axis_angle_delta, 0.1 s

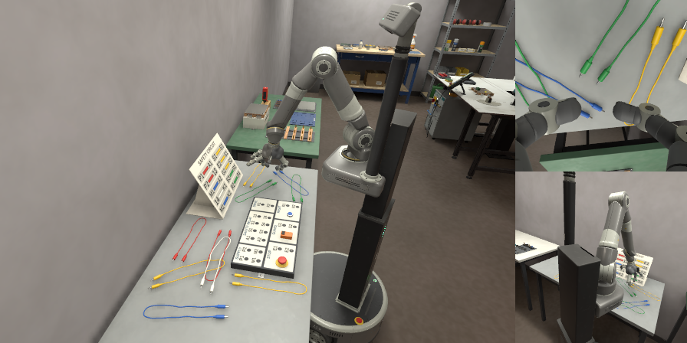R 474 75 983, 17 -24 -95, 95 28 10, 33, tips 0 -34 159, 30 124 157, 0 23 160, -30 124 157. Base. Camera -256 1371 1844, 46 -72 -51, -84 -55 2

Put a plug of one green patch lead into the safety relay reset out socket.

position: -0.3 -0.7 -1.9; rotation: -0.26 -0.15 -0.95 8.9; gripper: 2.6; thumb: 0.0 0.6 -0.1; index: 0.0 0.0 0.0; middle: 0.0 -0.2 0.0; ring: 0.0 0.0 0.0
